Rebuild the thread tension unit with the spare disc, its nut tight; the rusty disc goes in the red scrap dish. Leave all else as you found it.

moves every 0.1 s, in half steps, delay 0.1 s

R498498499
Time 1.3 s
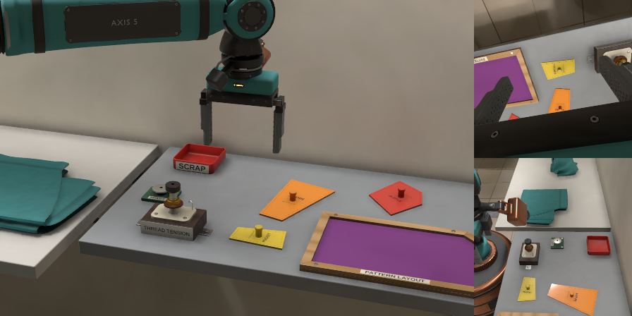C523 R501627558500600500404500527110

E493510
E474534
R498496499 E449568
E424600
E409620
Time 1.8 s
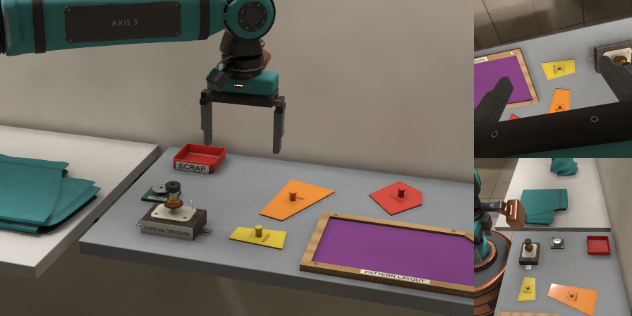C523 R501627558500600500404500526110

E407623
E419608
E442577
hold
hold
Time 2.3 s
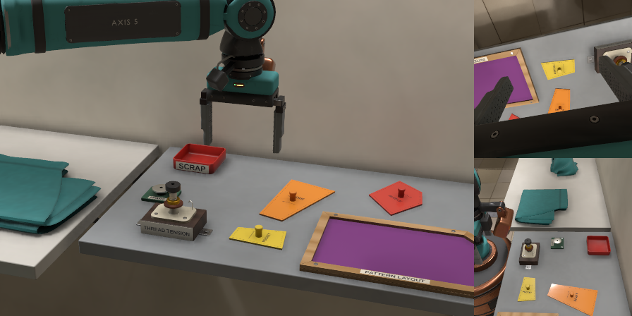C523 R501627558500600500404500527110

hold
hold
hold
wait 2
R488502509500524500496
R477508521499550498489
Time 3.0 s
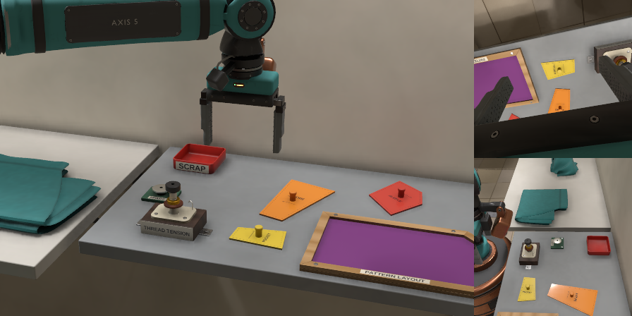C523 R501627558500600500405500530106

R465516534501580497500
R459518541501598497492
R454522548502610499500
R453522550501614502492
R452524549502616501500
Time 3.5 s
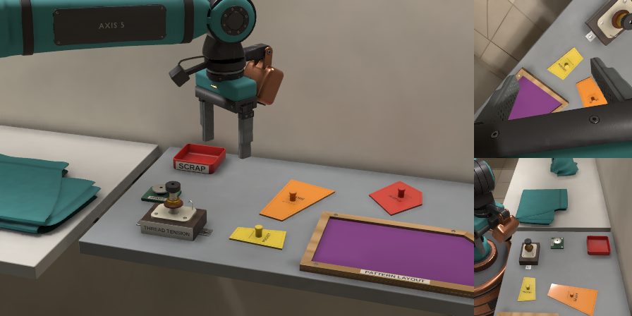C523 R493631567501600500444500583083

R452522549502616501500
R452522549500616500492
R453524548500616500500
R454526548500616500492
R456530548502616500500
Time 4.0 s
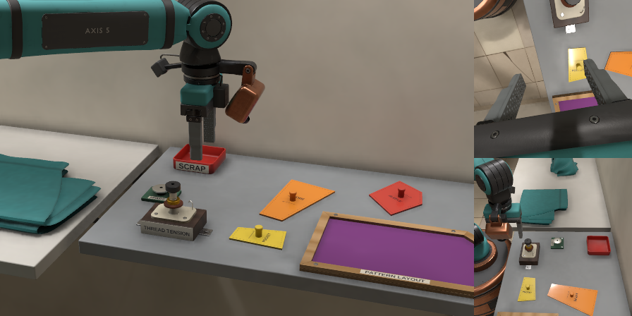C523 R482638580500600500541500591067

R455532546502614499493
R456538545502614499500
R456540544500614500493
R460546540502614501500
R463550538502610501497
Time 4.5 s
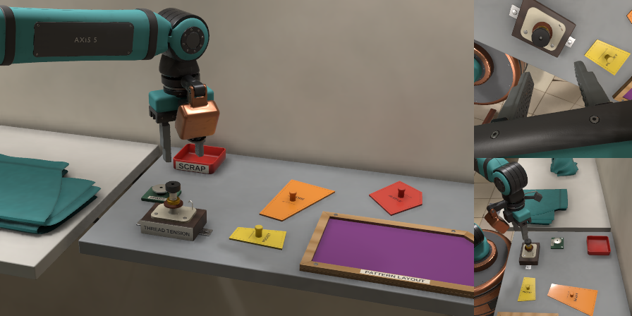C523 R472647590501600500597499523053

R470546530502590500500
R477538521500568500500
R487520511500538500500
R494508503
hold
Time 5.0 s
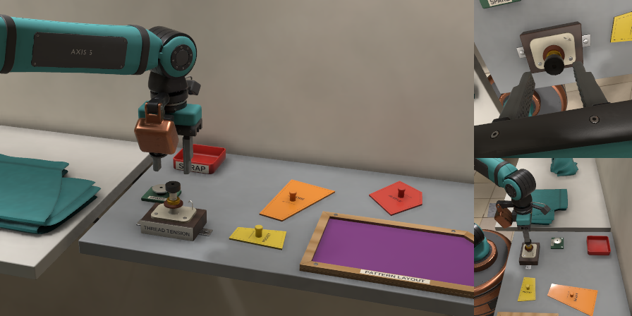C523 R468655595501600500597499475050

hold
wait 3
R495496497
R495494497
hold
hold
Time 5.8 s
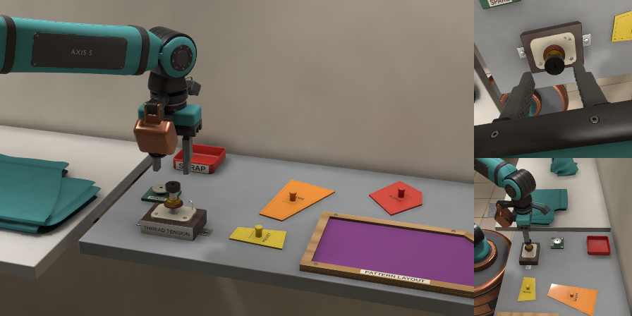C523 R468655595501600500597499475050

hold
R500500498500494500500
R500502498500486500497
R499506496500478500500
R499506496500476500496
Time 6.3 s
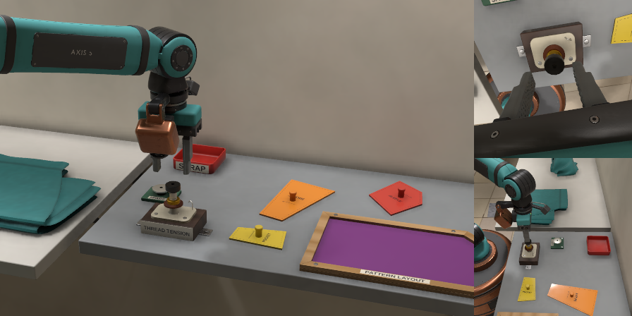C523 R468655595500600500598500483047

R499506496500474500500
R500506498500476500500
R500508498500476500500
R500512496500478500497
R500520496502480500500
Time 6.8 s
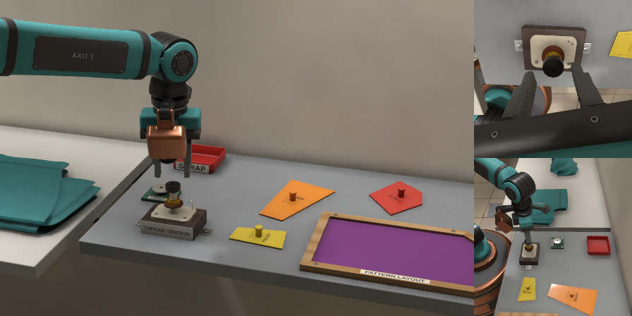C523 R468657594500600500600500500042

R498528498502484500500
R498530498
R498526498
R498514498
hold
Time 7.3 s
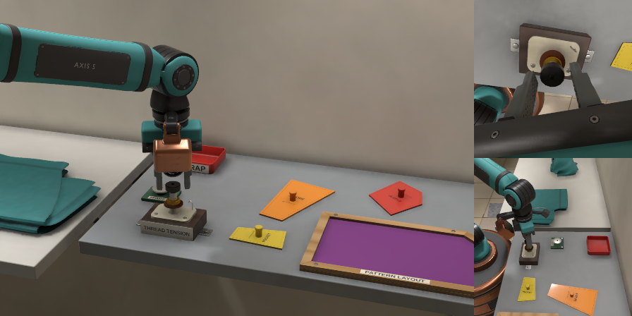C523 R468664594500600500600500509042

hold
R498498498500500500471
hold
hold
hold
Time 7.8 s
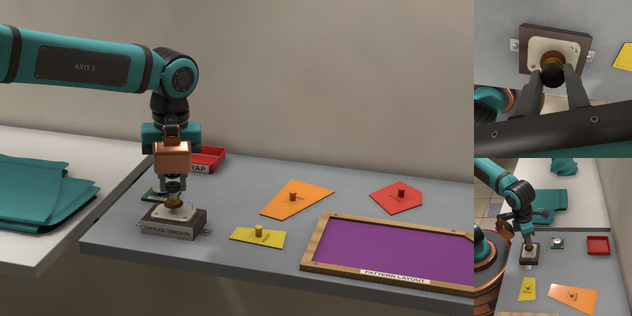C523 R468664594500600500600500509027

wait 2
R500498500500484498500
R500498500500466498500
R500498500500454498500
R500498500500452498500
R500498500501452498500
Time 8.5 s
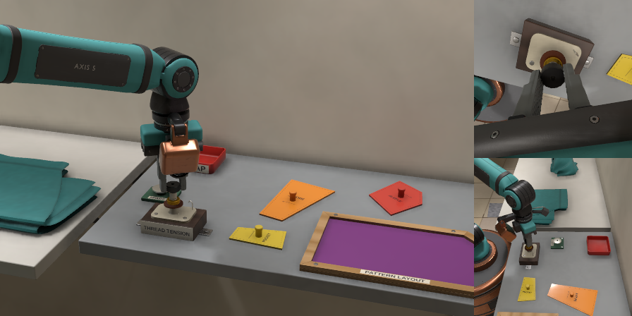C523 R468664594500600500596500529027

R498498499501448498500
R498498499499426497500
R498498499499402497500
R498498499499386497500
R499498499500380500500
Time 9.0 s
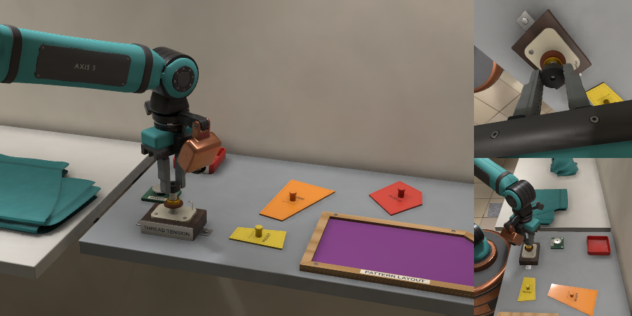C523 R468664594500600500557500582027

R499498498500380500500
R499498498500378500500
R500498498500380500500
R498498500500380498500
R498498500500380498500
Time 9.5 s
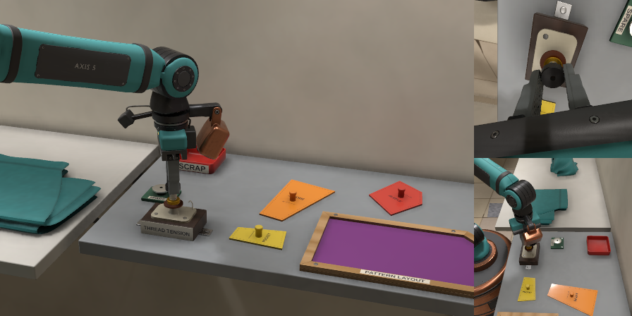C523 R468664594500600500465500594027

R498498499500378500500
R498498499500378500500
R499498499500380500500
R499498498500380500500
R499498498500380500500
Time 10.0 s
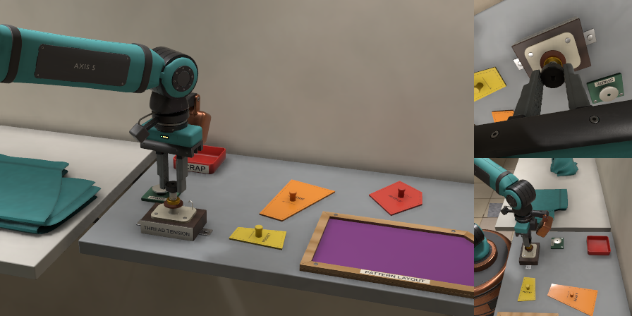C523 R468664594500600500406500534027

R500498498500378500500
R500498498500380500500
R500498498500380500500
R499498497500380500500
R498498499500378500500
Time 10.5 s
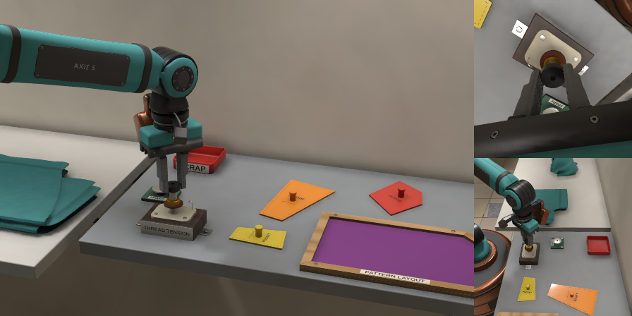C523 R468664594500600500425500434027

R498498499500378500500
R499498498499380498500
R499498498499380498500
R499498498499380498500
R500498498500386498500
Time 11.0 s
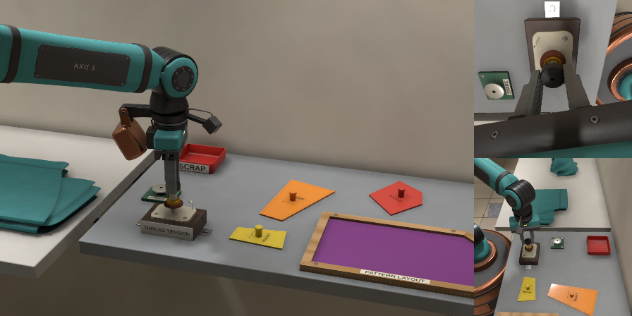C523 R468664594500600500511500401027

R500498498500422500500
R500498500500462500500
hold
hold
hold
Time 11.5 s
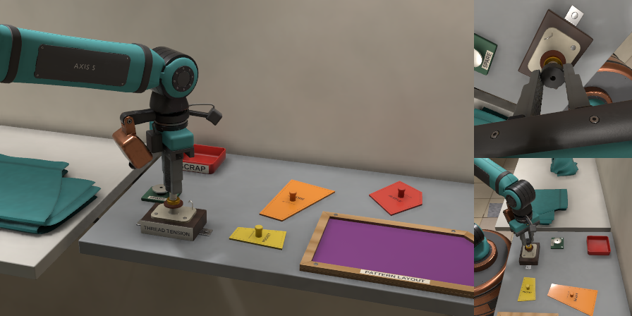C523 R468664594500600500545500411027

R498498499500500500500
hold
hold
hold
R498498499500500500500
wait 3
R498498499500500500510
R498498499500500500509
hold
hold
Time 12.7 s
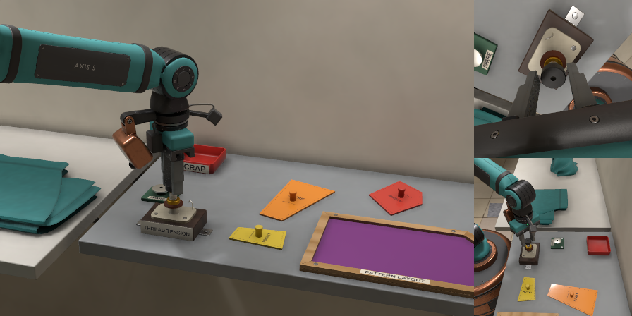C523 R468664594500600500545500411036

R499496497500510500500
R499496497501544498500
R498498499501578498500
R498498499500604500500
R498498500500616500500
R500498500500622500500
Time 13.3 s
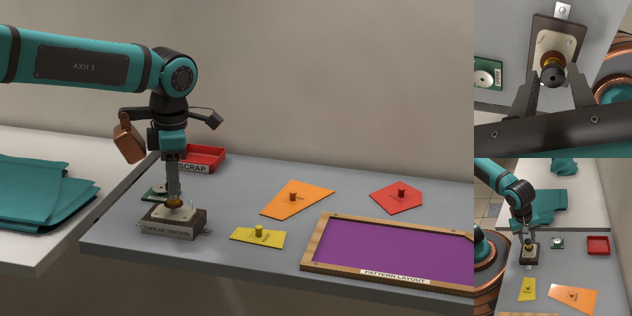C523 R468664594500600500497500400036

R498498498500624500500
R499498498502622499500
R499496498502622499500
R499496498502622499500
R498498499500624500500
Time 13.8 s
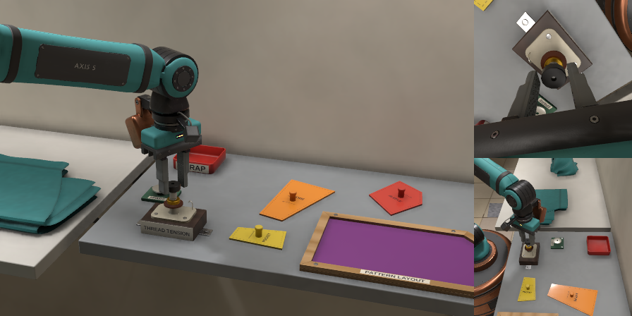C523 R468664594500600500415500447036

R496498498500624500500
R496498499502622501500
R498496498502622500500
R498498498502622500500
R499498498500622500500
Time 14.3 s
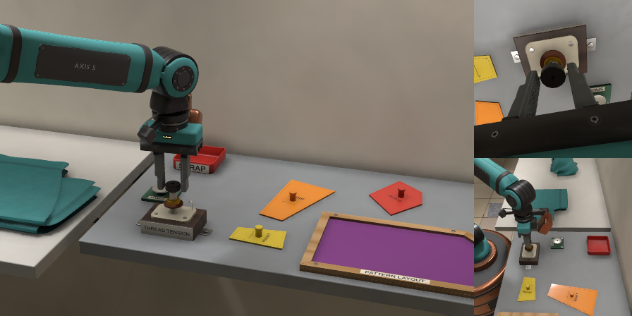C523 R468664594500600500405500532036

R497498499500622500500
R499496498500624500500
R498498499500624500500
R498498499500622500500
R498498499500622500500
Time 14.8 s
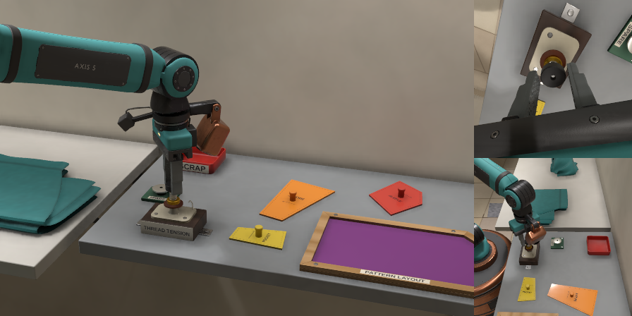C523 R468664594500600500484499599036

R498496500500622500500
R498496498500622500500
R497498499500622500500
R497498499500624500500
R499498498500624500500
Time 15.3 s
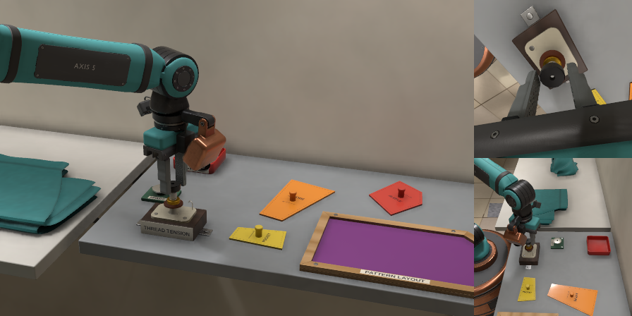C523 R468664594500600501573500569036

R498498499500622500500
R498498499500622500500
R498498499500620500500
R498498498500588500500
R498498498500546500500
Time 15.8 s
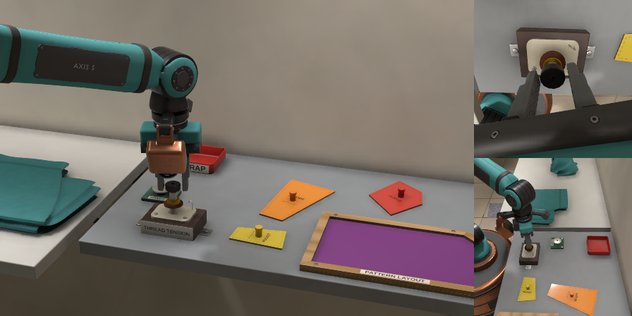C523 R468664594501600500599499488036

hold
R497496499500500500488
hold
hold
R499498498500500500500
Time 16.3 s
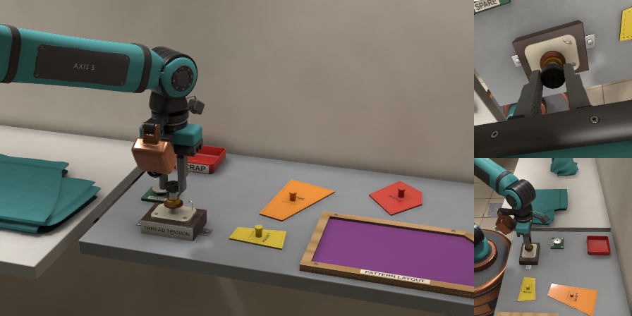C523 R468664594501600500595499468027

R499498498500498500495
R499496498500466500500
R499496498500422500500
R499496498500390500500
R500496498500378500500
R498496498500376500500
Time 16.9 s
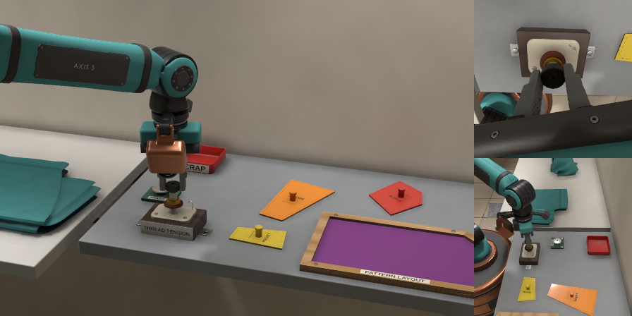C523 R468664594500600500600500507027

R499496498500376500500
R499496497498376499500
R498498499498378499500
R499498498499378498500
R499496498500378500500
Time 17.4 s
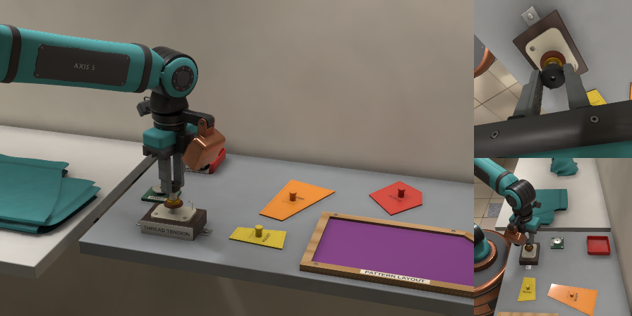C523 R468664594500600500541500591027

R499496498500376500500
R500496498500376500500
R500496500500376500500
R500498500500378500500
R500496500500378500500
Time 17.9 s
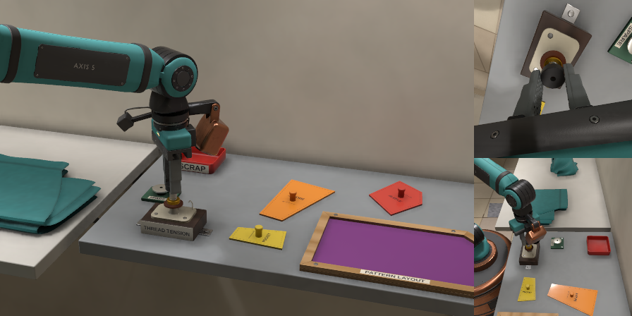C523 R468664594500600500455500589027

R500496500500378500500
R500496500500378500500
R500496500500378500500
R500496500500376500500
R500496500500376500500
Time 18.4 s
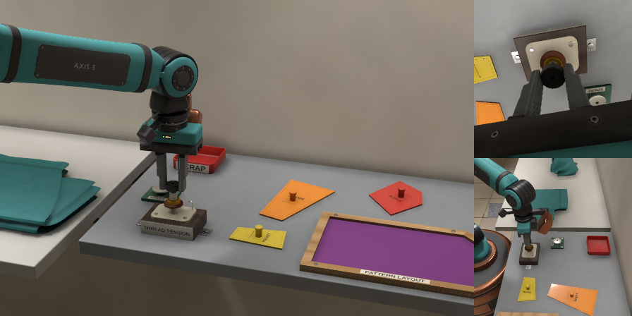C523 R468664594500600500400500503027

R500496500500376500500
R500496500500378500500
R498496499500378500500
R498498499500378500500
R499498498500378500500
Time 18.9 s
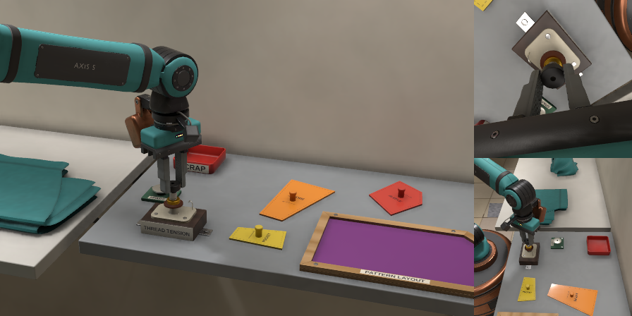C523 R468664594500600500442500419027

R499498498500378500500
R498496501500376500500
R498496500500380500500
R498496500500412500500
hold
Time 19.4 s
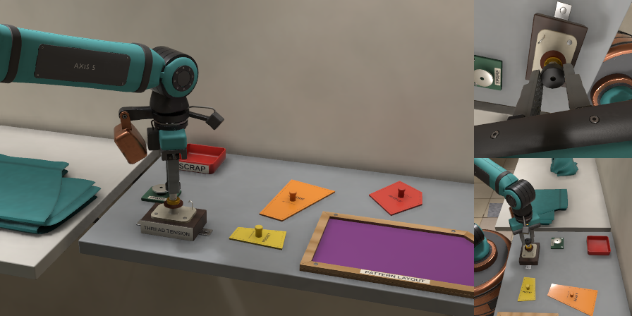C523 R468664594500600500534500406027

R498498499498486499500
hold
hold
R498498499500500500510
R498496499500500500509
